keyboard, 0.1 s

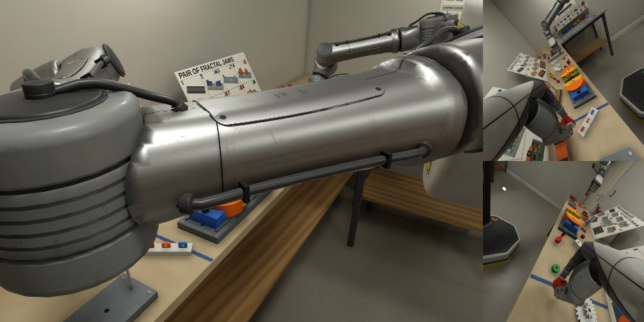R 230 466 1177, 0 100 0, -67 0 -74, 7, tips 16 32 134, 17 65 136, 7 47 73, -11 44 64. L -203 349 581, 0 100 0, -44 0 -90, 8, tips 16 -33 134, 17 -65 136, 7 -48 68, -11 -46 61. Base. Camera 533, 0 45 89, 100 0 0

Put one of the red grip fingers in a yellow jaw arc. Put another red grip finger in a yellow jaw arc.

R> a8 r12 s12 x7 middle 0 0 -1 ring 0 0 -1 L> x8
